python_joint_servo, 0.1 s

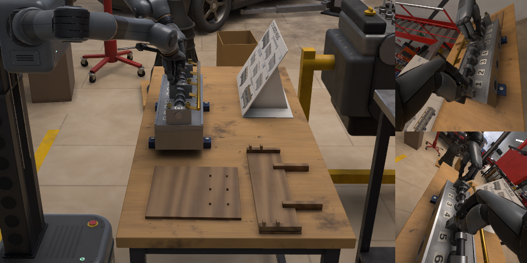R joints 90 73 -92 120 109 -33 -19, 521 -63 184, 2 6 -100, 28 96 7, 4, tips 16 36 123, 25 58 124, 6 55 124, -13 40 60. L joints 75 89 -84 132 78 -32 18, 517 148 184, 4 -5 -100, -66 75 -7, 4, tips 17 -38 123, 25 -58 124, 6 -58 124, -13 -41 58. Torso joints 671. Base. Camera 617 -1826 865, 0 89 -45, 100 1 0
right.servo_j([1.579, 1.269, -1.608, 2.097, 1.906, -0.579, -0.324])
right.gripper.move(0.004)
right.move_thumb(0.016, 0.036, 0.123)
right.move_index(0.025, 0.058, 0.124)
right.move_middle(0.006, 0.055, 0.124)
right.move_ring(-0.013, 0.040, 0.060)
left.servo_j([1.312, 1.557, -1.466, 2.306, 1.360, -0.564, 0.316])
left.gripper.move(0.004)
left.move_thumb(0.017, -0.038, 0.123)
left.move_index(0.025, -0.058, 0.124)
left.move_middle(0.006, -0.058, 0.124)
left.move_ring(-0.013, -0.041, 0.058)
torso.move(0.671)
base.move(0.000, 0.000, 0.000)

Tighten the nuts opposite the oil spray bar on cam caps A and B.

right.servo_j([1.668, 1.296, -1.760, 2.194, 1.577, -0.466, 0.122])
right.gripper.move(0.000)
right.move_thumb(0.020, 0.051, 0.118)
right.move_index(0.023, 0.049, 0.121)
right.move_middle(0.006, 0.048, 0.120)
right.move_ring(-0.013, 0.041, 0.058)
left.servo_j([1.342, 1.531, -1.438, 2.227, 1.704, -0.589, -0.106])
left.gripper.move(0.000)
left.move_thumb(0.018, -0.056, 0.116)
left.move_index(0.024, -0.050, 0.121)
left.move_middle(0.006, -0.047, 0.119)
